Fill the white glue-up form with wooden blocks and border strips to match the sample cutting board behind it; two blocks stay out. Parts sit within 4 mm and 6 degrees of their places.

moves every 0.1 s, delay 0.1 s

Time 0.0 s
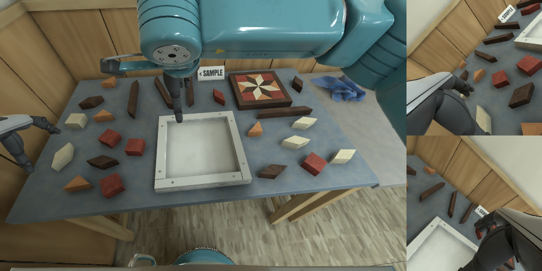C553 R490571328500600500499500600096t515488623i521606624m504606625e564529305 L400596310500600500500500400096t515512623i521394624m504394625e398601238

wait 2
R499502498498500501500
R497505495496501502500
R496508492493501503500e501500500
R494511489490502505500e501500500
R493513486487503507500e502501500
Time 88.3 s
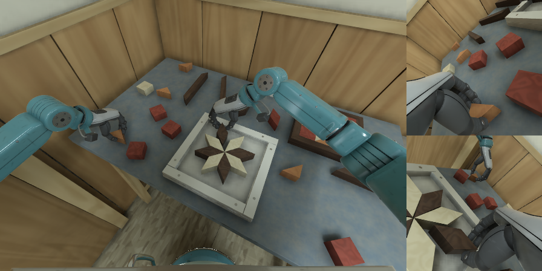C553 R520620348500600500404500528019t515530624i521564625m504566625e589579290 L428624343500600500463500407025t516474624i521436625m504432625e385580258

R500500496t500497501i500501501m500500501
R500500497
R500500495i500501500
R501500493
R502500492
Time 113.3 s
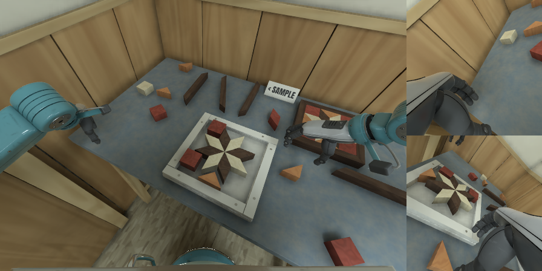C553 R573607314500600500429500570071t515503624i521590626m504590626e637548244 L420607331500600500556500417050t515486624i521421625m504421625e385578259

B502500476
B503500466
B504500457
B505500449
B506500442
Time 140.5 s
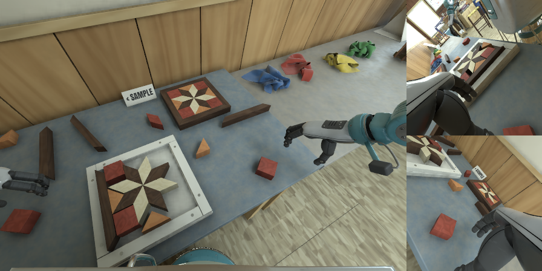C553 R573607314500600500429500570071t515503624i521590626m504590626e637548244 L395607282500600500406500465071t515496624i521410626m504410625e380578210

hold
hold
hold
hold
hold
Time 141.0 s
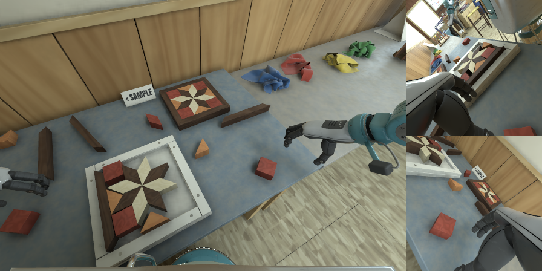C553 R573607314500600500429500570071t515503624i521590626m504590626e637548244 L395607283500600500406500465071t515496624i521410626m504410625e380578211

R492501499500496500500 L497501498500503500500
R483503499500492500500 L493502495500507500500
R473505498500488500500 L489503492500511499500
R467508497500485500500 L486503490500514500500e494489500
R465514496500484500500 L485505488500516500500e490481499
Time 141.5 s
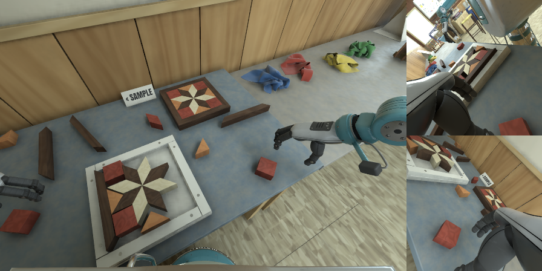C553 R566608313500600500422500562071t515503624i521590626m504590626e636552249 L393607281500600500404500473071t515496624i521410626m504410625e380577211

R468519497500485500500 L484508487500517500500e489478499
R477522498500490500500 L484513488500517500500e491482500
R488520499500495500500 L486518489500515500500e495490502
R495513499 L491521492500509501500e498496502
L496519496500504501500
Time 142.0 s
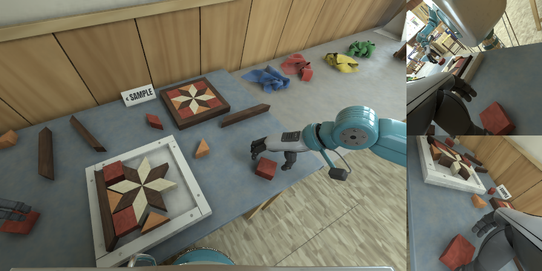C553 R552618312500600500410500544071t515504624i521590626m504590626e630562258 L384614274501600500400501505071t515496624i521410626m504410625e375569211

L498512499
L499504500500501500500
hold
hold
hold
hold
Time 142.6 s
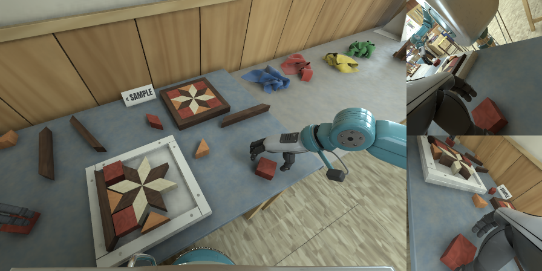C553 R552618312500600500410500544071t515504624i521590626m504590626e630562259 L384619273500600500400500507071t515496624i521410626m504410625e375569211

Le501503501
Le505512502
Le508518503
hold
hold
hold
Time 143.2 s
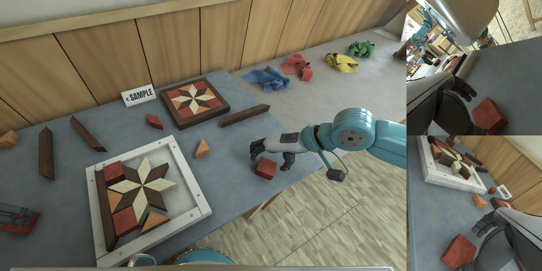C553 R552619312500600500410500544071t515504624i521590626m504590626e630562259 L384619273500600500400500507071t515496624i521410626m504410625e378574212

L500508500500499500500t500497500i500502500m500503500
L501515500t500495500i500504500m500505500e498496498
L501515500m500505500e497494498
L500511500t500496500i500504500m500505500
Lt500496500i500504500m500505500
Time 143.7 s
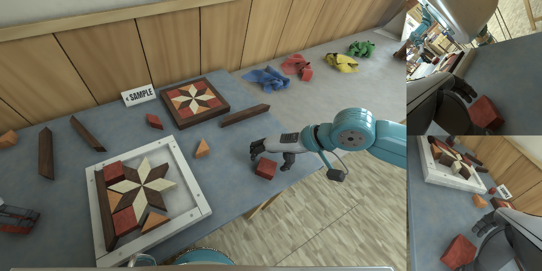C553 R552618312500600500410500544071t515504624i521590626m504590626e630562259 L384623273500600500400500506063t515492624i521414626m504415625e377573211

Lt500496500i500504500m500505500
L500500500t500496500i500504500m500505500
Lt500496500i500505500m500505500
Lt500496500i500505500m500505500
Lt500501500i500505500m500502500
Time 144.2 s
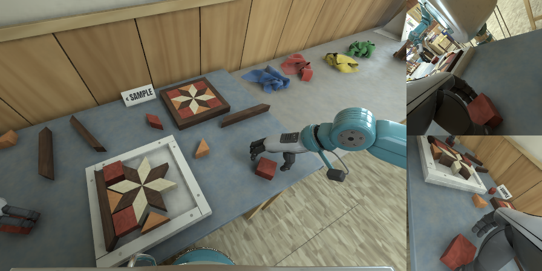C553 R552618312500600500410500544071t515504624i521590626m504590626e630562259 L384624273500600500400500506052t515487625i521420626m504422626e377573211

Li500505500m500500499
Lt500500499i500501500m500501500
Lt501493499i500502499m500503499
Lt501487499i500505499m500504499
Lt501485499i500508499m500505499
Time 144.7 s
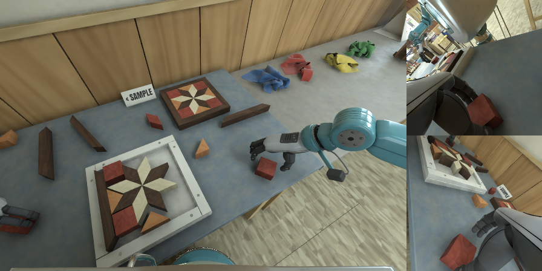C553 R552618312500600500410500544071t515504624i521590626m504590626e630562259 L384624273500600500400500506049t515488624i521424626m504423625e377573211

L500498500
L500489500i500509499m500506499
L501478500e500500500
L506467501500501500500e499499502
L514461501500504500500
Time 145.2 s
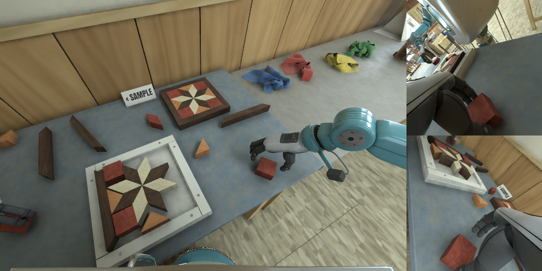C553 R552618312500600500410500544071t515504624i521590626m504590626e630562259 L384620273500600500400500506047t515486624i521424625m504424625e377573211

L530468503500509500500
L546480505499514500500
L555491506499516500500
L557497506500516500500
L555500505500516499500e488478528
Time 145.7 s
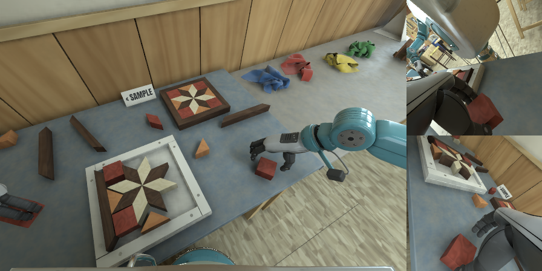C553 R552618312500600500410500544071t515504624i521590626m504590626e630562259 L402606275499600500403499525047t515486624i521424625m504424625e374569216

L553500505500516498500
L545500504500513499500e490470536
L534500503500509499500e498493528
L528500503501508498500
L528501503501508498500t500486498
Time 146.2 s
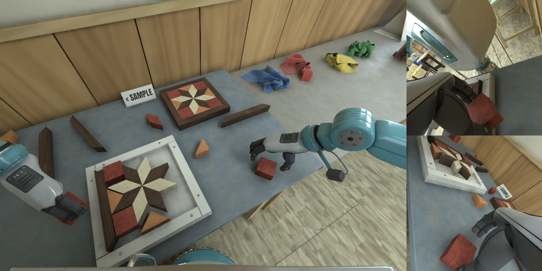C553 R552619312500600500410500544071t515504624i521590626m504590626e629562259 L427606277499600499412499548047t515486624i521424625m504424625e369558234

L537501504500510499500
L549500505500514500500
L556499507500516500500e540540556
L558499506500517500500e543528557
L557500505500517499500e547520554
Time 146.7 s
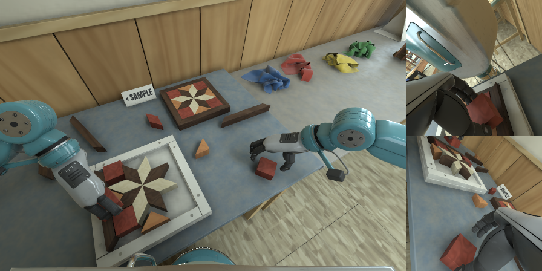C553 R552618312500600500410500544071t515504624i521590626m504590626e630562259 L449606279500600500425500566047t515486624i521424625m504424625e383579254

L557500505500516499500e546508552
L554501505500515499500e542495548
L549503505501514499500e541493540
L538506504501511499500
L527509502500507499500e525501515
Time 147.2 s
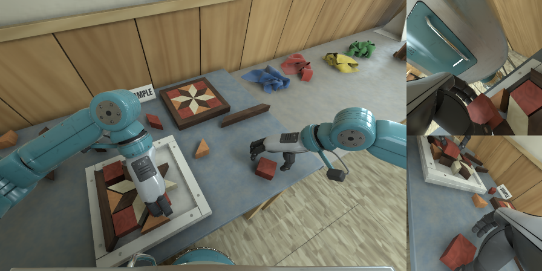C553 R552618312500600500410500544071t515504624i521590626m504590626e630562259 L478607282499600500448500585047t515486624i521424625m504424625e407582281

L514507501500504499500e512499507
L505503500e504498503
hold
L500500500
hold
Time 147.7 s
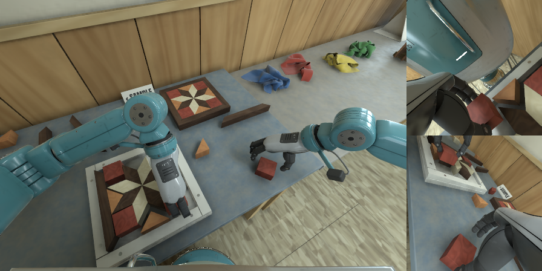C553 R552618312500600500410500544071t515504624i521590626m504590626e630562259 L485610283500600500454500589047t515486624i521424625m504424625e414582285

L500501500
L500503499
L500507499
L500511499
L500513500
L500514500
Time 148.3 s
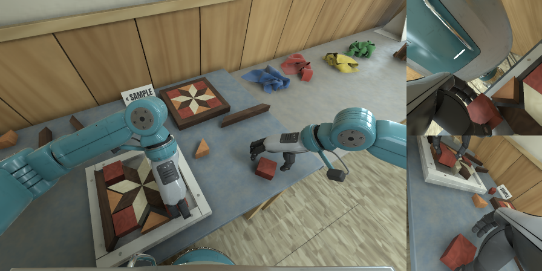C553 R552618312500600500410500544071t515504624i521590626m504590626e630562259 L485613282500600500454500589047t515486624i521424625m504424625e413583284

L500514500
L500512500
L500508500
L500506500
hold
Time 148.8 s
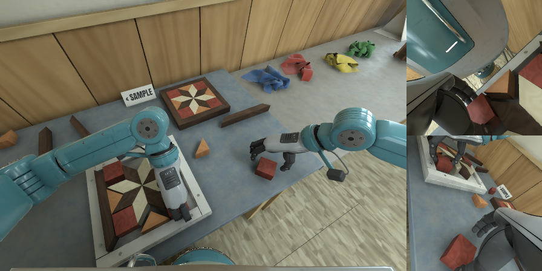C553 R552618312500600500410500544071t515504624i521590626m504590626e630562259 L485619282500600500454500589047t515486624i521424625m504424625e413586282

L500501500
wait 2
Lt500491499i500505499m500504499
Lt500498500i500501500m500501500
Lt500501500i500499500m500499500
Lt500501500i500498500m500498500
Lt500502500i500498500m500498500
L500499500t500502500i500497500m500497500
L500491500t500506500i500492500m500493500
L501482502500499501500t500504500m500493500
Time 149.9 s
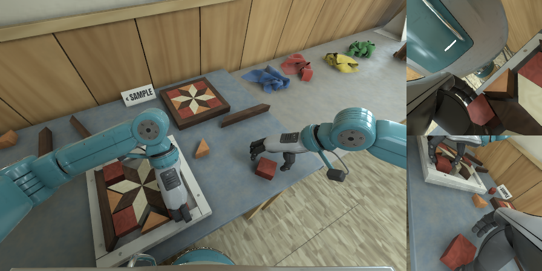C553 R552618312500600500410500544071t515504624i521590626m504590626e630562259 L485620282500600500454500589053t515489624i521422625m504421625e413586282

L505478512500494501500
L509479523499489500500
L512486532499485500500
L514493537500483500500
L515498538501482500500
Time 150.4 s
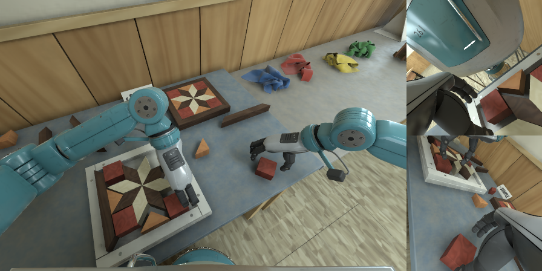C553 R552618312500600500410500544071t515504624i521590626m504590626e630562259 L489610291499600499442500581063t515493624i521414625m504415625e416582286

L515499539501482500500
L515500538501482500500
L515501539501482499500
L515502539501482499500
L514504538501482500500
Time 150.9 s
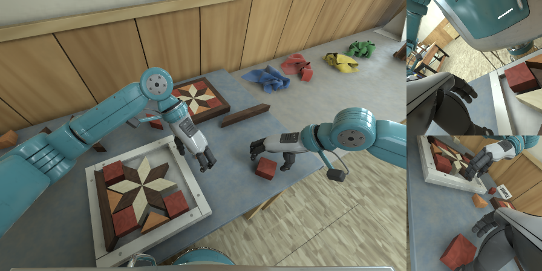C553 R552618312500600500410500544071t515504624i521590626m504590626e630562259 L497610312500600499419500558063t515493624i521414625m504414625e423579291

L513510535501484500500
L512515530501486500500
L508518519501491500500
L503518509501495500500t500499500
L501512503
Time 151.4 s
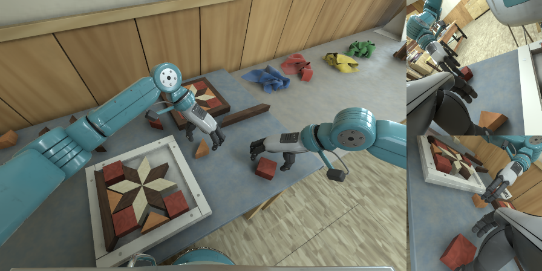C553 R552618312500600500410500544071t515504624i521590626m504590626e630562259 L503615328500600499406500535063t515493624i521414625m504414625e430578293

L500505501
hold
hold
L500507499t500497500i500503500m500503500
L501514498t500495500i500505500m500505500
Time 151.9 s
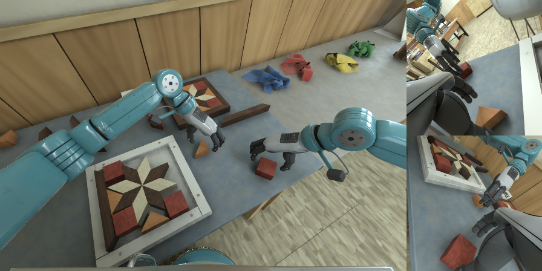C553 R552618312500600500410500544071t515504624i521590626m504590626e630562259 L503619329500600500406500533062t515492624i521414625m504414625e431580293

L501515499m500505500
L500511500t500496500i500505500m500505500
Lt500496500i500505500m500505500
L500502500t500496500i500505500m500505500
Lt500496500i500505500m500505500
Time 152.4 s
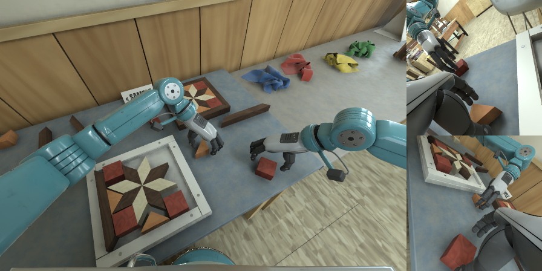C553 R552618312500600500410500544071t515504624i521590626m504590626e630562259 L503624328500600500406500533050t515486624i521421626m504421625e431582291

Lt500496500i500505500m500505500
Lt500496500i500505500m500505500
Lt500496500i500505500m500505500
Lt500496500i500505500m500505500
Lt500496500i500505500m500505500
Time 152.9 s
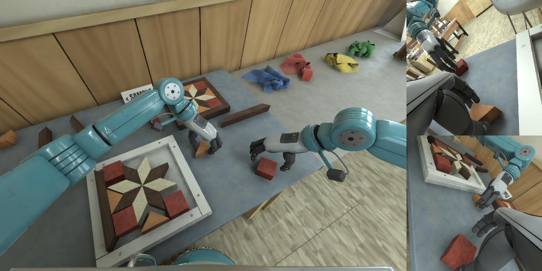C553 R552618312500600500410500544071t515504624i521590626m504590626e630562259 L503624329500600500406500533038t515481624i521428626m504428625e431582291

Lt500495500i500506500m500505500
Lt500495500i500506500m500505500
Lt499500500i500503500m500501500
Lt500495499i500503499m500502499
Lt501489497i500505498m500503498
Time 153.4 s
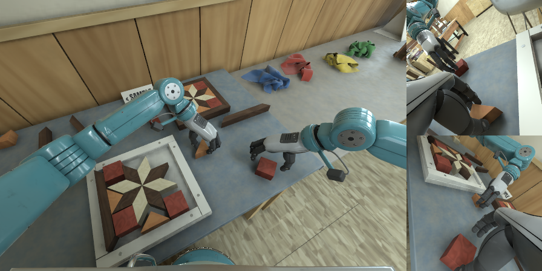C553 R552618312500600500410500544071t515504624i521590626m504590626e630562259 L503624329500600500406500533028t515478625i521435626m504434626e431582291

Lt501485496i499507497m500504498
hold
Li499508498m501506498
hold
L500498500i500509498
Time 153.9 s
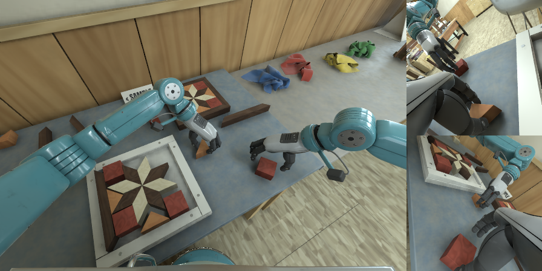C553 R552618312500600500410500544071t515504624i521590626m504590626e630562259 L503624329500600500406500533025t516475624i521435625m504434625e431582291

L500489500
L499479500
L496468499500501500500
L490462497500504500500
L475467494499510500500
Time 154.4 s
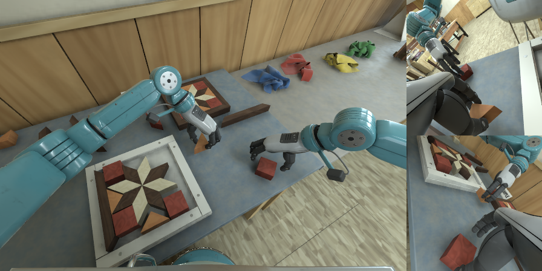C553 R552618312500600500410500544071t515504624i521590626m504590626e630562259 L502614328500600500406500534025t515475624i522436625m504434625e430579293

L461479491499516500500e475487500
R500500500 L453490489500519500500
L452496489500519500500
L452499488499519500500
L452501488499520500500
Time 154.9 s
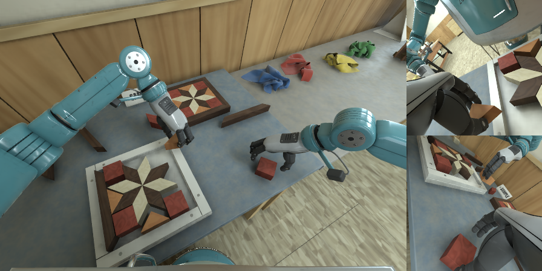C553 R552618312500600500410500544071t515504624i521590626m504590626e630562259 L481606323500600501420500560025t515475624i522436625m504434625e418574292

L452502488499520501500e472487492
L453502489499519501500e469477494
L456502490499518500500e470475493
L461504490499516500500e476479492
L470507493500512500500e483485493
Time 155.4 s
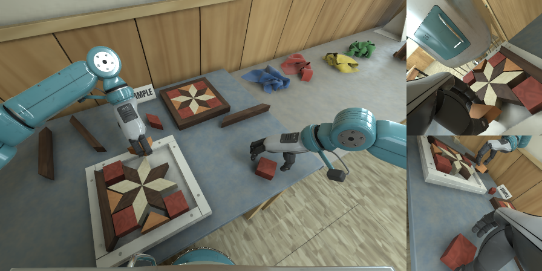C553 R552618312500600500410500544071t515504624i521590626m504590626e630562258 L457607317500600500445500584025t515475624i522436625m504434625e402566288

L480509495500508500500e490493495
L490507497
hold
L500500500500500501500
hold
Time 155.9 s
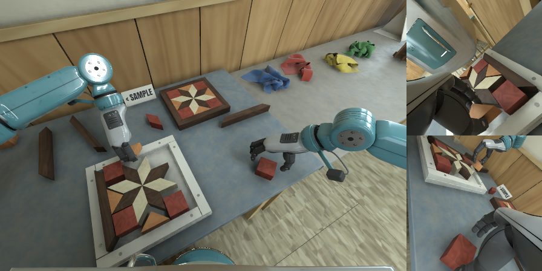C553 R552618312500600500410500544071t515504624i521590626m504590626e630562259 L449610315500600500454500589025t515475624i522436625m504434625e397563285

L500500501
L499502501500501500500
L499504500500502500500
L500507500500502500500
L500509500
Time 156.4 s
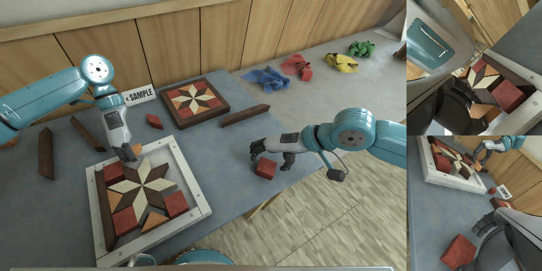C553 R552618312500600500410500544071t515504624i521590626m504590626e630562259 L449611316500600500455500589025t515475624i522436625m504434625e397563285

L500512500
L500514500
L500513500
L500510500
L500508500
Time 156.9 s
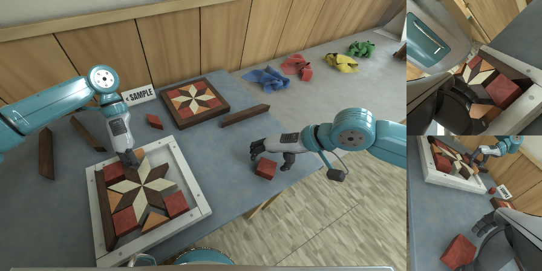C553 R552618312500600500410500544071t515504624i521590626m504590626e630562259 L449617316500600500456500590025t515475624i522436625m504434625e398565285

L500506500
hold
hold
R501508500t500502500i500498500m500497500 Lt501490498i499506498m500505498
R501516500500499500500t500505500i500496500m500495500 L499501501t500497500i500502500m500502500
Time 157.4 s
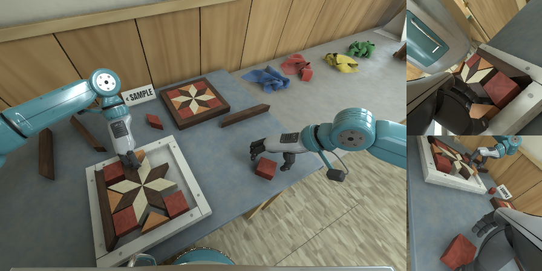C553 R552619312500600500410500544071t515504624i521590626m504590626e630562259 L449619315500600500456500590025t515475624i522436625m504434625e399566285

R500516500i500496500 Lt500501500i500499500m500499500
R500511500t500505500i500496500m500495500 L499501502t500501500i500499500m500498500
Rt500504500i500496500m500495500 L499500503t500502500i500498500m500498500
R500502500t500504500i500495500m500495500 L499498503t500502500i500498500m500498500
Rt500504500i500495500m500495500 L499493502m500498500
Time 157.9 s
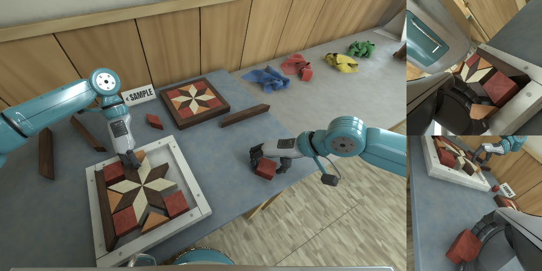C553 R552625312500600500410500543058t515510624i521584625m504582626e629564258 L449619316500600500456500590030t515477624i522434626m504432625e399566285

Rt500504500i500495500m500494500 L500488500
Rt500504500i500495500m500494500 L500487500t500499500i500498500m500498500
Rt500504500i501495500m500494500 L500488500i500497500
Rt500499500i501495500m500500499 L500493500i499497500
Rt500502500i500499500m500498499
